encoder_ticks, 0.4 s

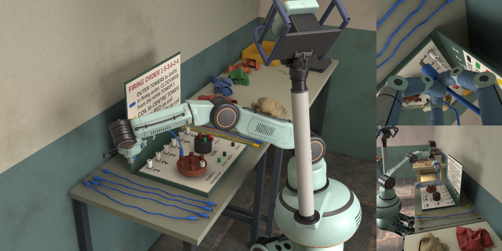R joints -44 50 43 -49 95 112, 549 298 199, 31 -63 -71, 30 -65 70, 0, tips 0 2 126, 10 0 135, -9 1 136. Torso joints 193. Base. Camera -289 1432 1048, 41 -78 -47, -88 -47 0
1549,2615,2541,1485,3127,3320,0,0,2,126,10,0,135,-9,1,136,193,0,0,2048

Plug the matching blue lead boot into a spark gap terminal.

1550,2603,2489,1500,3152,3296,6,0,5,125,-12,-7,117,14,-8,117,193,0,0,2048
